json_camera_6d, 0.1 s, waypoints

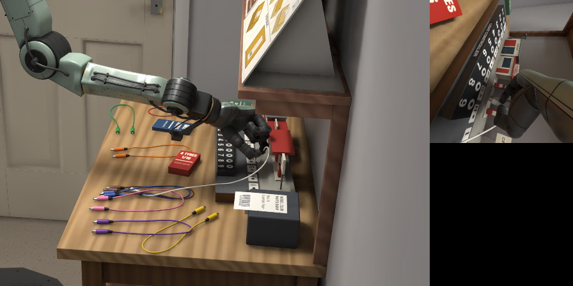R 121 28 1756, 67 74 -9, 50 -36 79, 0, tips 22 42 128, 25 65 132, 8 53 77, -13 51 68. Camera 866, 5 -90 -44
{"arm": {"position": [0.121, 0.028, 1.756], "rotation": [-0.553, 0.573, 0.605, 0.497, -0.356, 0.791], "gripper": 0.000, "thumb": [0.022, 0.042, 0.128], "index": [0.025, 0.065, 0.132], "middle": [0.008, 0.053, 0.077], "ring": [-0.013, 0.051, 0.068]}}

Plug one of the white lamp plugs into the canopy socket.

{"arm": {"position": [0.121, 0.028, 1.757], "rotation": [-0.552, 0.570, 0.609, 0.504, -0.354, 0.788], "gripper": 0.000, "thumb": [0.022, 0.045, 0.126], "index": [0.025, 0.062, 0.130], "middle": [0.008, 0.054, 0.078], "ring": [-0.013, 0.051, 0.070]}}
